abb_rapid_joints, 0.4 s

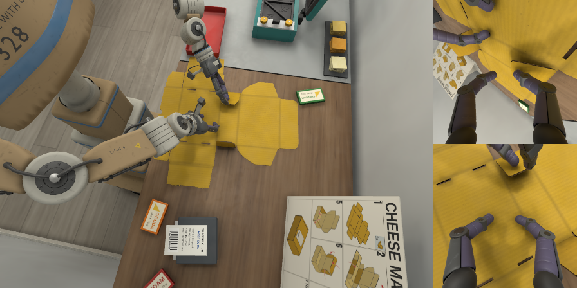R joints 60 6 -87 60 -39 -9 148, 455 31 18, 20 55 -81, 94 -34 0, 39, tips 0 -29 146, 0 27 146. L joints 66 33 -112 88 0 -21 51, 502 111 53, 58 -51 -64, -8 75 -66, 30, tips 0 24 146, 0 -23 147. Torso joints 563. Base. Camera 584 -284 724, -10 32 -94, 97 25 -2
T_ROB_R: MoveAbsJ [60.0,6.5,-87.5,59.6,-39.1,-8.7,148.4], vmax, fine, tool0;
T_ROB_R: g_MoveTo 38.8;
T_ROB_R: Set_thumb [0.0,-28.5,145.8];
T_ROB_R: Set_index [0.0,26.9,146.2];
T_ROB_L: MoveAbsJ [66.5,33.4,-111.6,88.4,-0.4,-20.8,51.2], vmax, fine, tool0;
T_ROB_L: g_MoveTo 29.7;
T_ROB_L: Set_thumb [0.0,23.6,146.1];
T_ROB_L: Set_index [0.0,-22.7,146.6];
Set_torso [563.2];
Set_base [0.0,0.0,0.0];

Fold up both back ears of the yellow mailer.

T_ROB_R: MoveAbsJ [59.4,5.6,-88.2,57.5,-38.7,-8.4,147.6], vmax, fine, tool0;
T_ROB_R: g_MoveTo 72.1;
T_ROB_R: Set_thumb [0.0,-37.5,147.8];
T_ROB_R: Set_index [0.0,50.4,148.8];
T_ROB_L: MoveAbsJ [70.2,41.9,-113.8,101.9,-0.4,-25.2,50.7], vmax, fine, tool0;
T_ROB_L: g_MoveTo 30.2;
T_ROB_L: Set_thumb [0.0,24.2,146.3];
T_ROB_L: Set_index [0.0,-22.7,147.0];
Set_torso [562.0];
